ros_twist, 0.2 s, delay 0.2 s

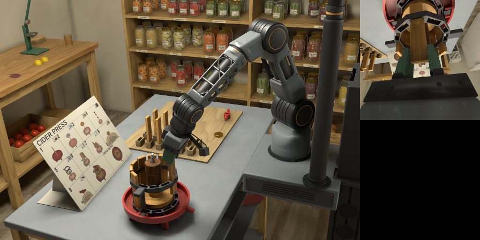R 379 338 247, 37 0 -93, 1 100 0, 29. Base. Camera -177 1420 971, 39 -81 -44, -91 -41 -5

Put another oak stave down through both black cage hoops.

twist: {linear: {x: 0.001, y: -0.001, z: -0.093}, angular: {x: 0.00, y: 0.00, z: 0.00}}
gripper: {position: 0.024}
cmd_vel: {linear: {x: 0.000, y: 0.000}, angular: {z: 0.00}}
